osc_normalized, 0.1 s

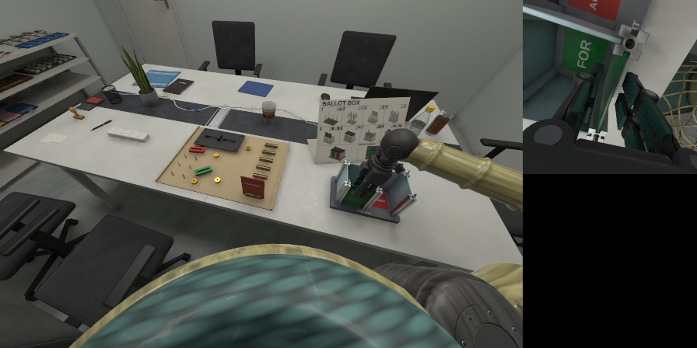R 411 -481 127, 3 3 -100, -86 50 -1, 28. Base. Head -15 51. Camera 124 -21 711, 61 -16 -78, -26 -97 0

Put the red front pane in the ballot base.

[0.000, 0.000, 0.000, 0.000, 0.000, 0.000, 0.50, 0.000, 0.000, 0.000, 0.000, 0.000]
